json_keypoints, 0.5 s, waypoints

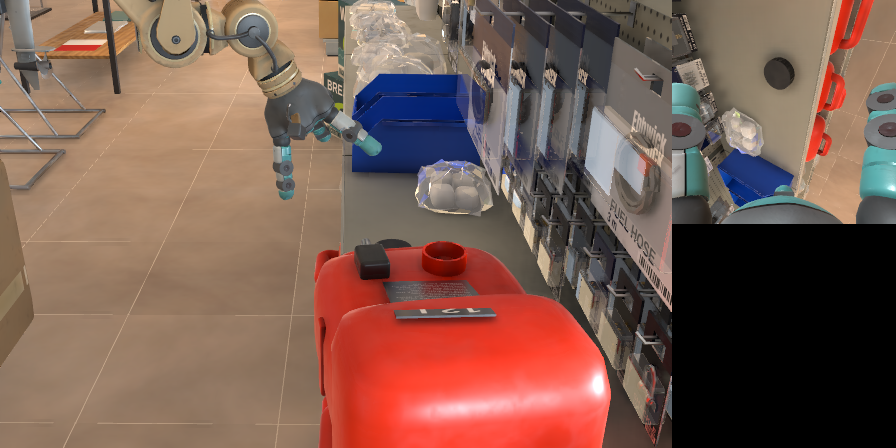R 638 179 189, 46 13 -88, -81 47 -35, 133, tips 0 -80 120, 70 40 120, -70 40 120. Camera 670 -881 574, -1 90 -43, 100 1 0
{"arm": {"points": [583.1, 163.0, 294.5, 700.2, 143.1, 216.3, 576.5, 214.6, 162.1], "thumb": [0.0, -80.5, 119.7], "index": [69.6, 40.2, 119.7], "middle": [-69.8, 40.3, 119.8]}}

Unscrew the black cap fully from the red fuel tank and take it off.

{"done": true}
